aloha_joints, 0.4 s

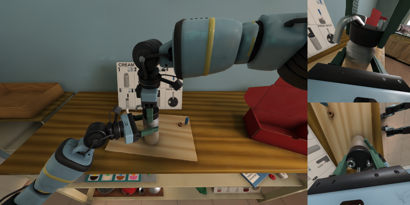R joints 147 7 -109 84 -58 80 162, 491 11 187, 0 0 -100, -100 6 1, 62. L joints 55 30 -36 120 -109 40 -22, 492 8 129, 38 -92 -13, -92 -38 0, 68. Torso joints 405. Base. Head 0 38. Camera 200 0 463, 79 0 -61, 0 -100 0
[0.953, 0.526, -0.625, 2.089, -1.896, 0.690, -0.385, 0.61, 2.558, 0.124, -1.908, 1.466, -1.015, 1.394, 2.829, 0.57, 0.405, 0.000, 0.000, 0.000, -0.001, 0.662]

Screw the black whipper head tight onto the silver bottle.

[0.940, 0.516, -0.619, 2.102, -1.963, 0.689, -0.336, 0.56, 2.545, 0.126, -1.894, 1.460, -1.031, 1.405, 2.736, 0.51, 0.405, 0.000, 0.000, 0.000, -0.001, 0.663]
